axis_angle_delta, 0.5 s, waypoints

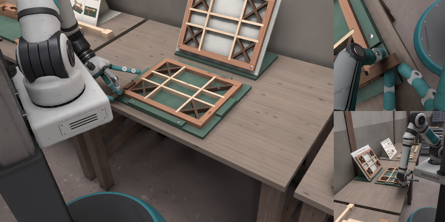R 264 184 36, 27 -64 -72, -28 66 -70, 28, tips 0 -22 147, 113 -36 129, 13 18 147, -12 17 146, -112 -37 130. Base. Camera -15 -822 769, 33 70 -63, 87 -48 -8

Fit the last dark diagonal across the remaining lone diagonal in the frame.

position: 0.3 -0.9 0.2; rotation: -0.93 -0.37 -0.01 6.4; gripper: 3.0; thumb: 0.0 -0.1 0.0; index: 0.1 -0.1 0.0; middle: 0.0 0.0 0.0; ring: -0.2 0.4 0.1; little: -0.1 0.0 0.0
base: 0.0 0.0 0.0
